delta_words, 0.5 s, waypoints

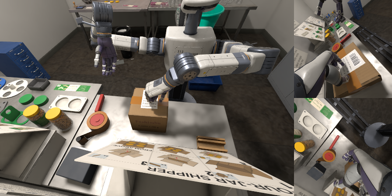R -225 357 478, -13 50 -86, 1 87 50, 80, tips 15 -1 124, 21 94 125, 4 94 126, -13 95 122, -27 94 107. L 12 465 381, 0 100 0, 99 0 -12, 21, tips 15 -21 125, 15 -73 125, 7 -43 74, -10 -40 66, -21 -39 59. Base. Camera 635, -4 76 64, 100 5 0

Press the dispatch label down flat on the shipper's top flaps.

R near 1 open 1t500500500i500500500m500500500r500499500l500502500 L left 2 down 11 near 19 tipaway 0 open 1t499500500i500500500m500500500r500500500l500500500 B500500500
